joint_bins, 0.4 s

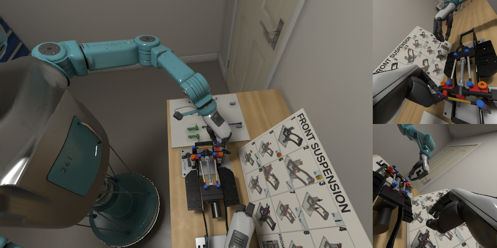R joints 49 19 -13 71 82 -68 -66, 631 -145 145, 35 45 -82, 29 79 55, 12, tips 15 33 124, 21 60 125, 4 60 125. L joints 80 34 -75 93 63 -58 21, 573 91 131, 3 -2 -100, -78 62 -4, 0, tips 15 -36 125, 16 -58 126, 7 -44 64. Torso joints 323. Base. Camera 507 -228 732, -7 55 -83, 100 4 -6

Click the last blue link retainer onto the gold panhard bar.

128 128 128 128 128 128 128 32 128 128 128 128 128 128 128 128 128 127 128 128 128 127 129 128 0 128 128 128 128 128 128 128 128 129 128 128 128 128
